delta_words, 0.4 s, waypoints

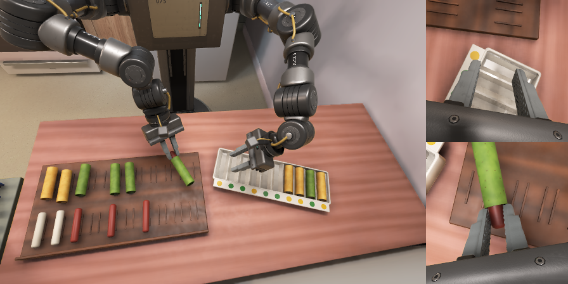R -67 638 309, 27 87 -41, -83 0 -56, 17. L 130 600 272, -57 82 -2, -4 0 100, 41. Base. Camera 725, 9 87 49, 99 -10 0

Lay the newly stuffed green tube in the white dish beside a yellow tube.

R right 52 up 4 near 20 ccw 30 close 3 L up 1 tipaway 0 B500500500
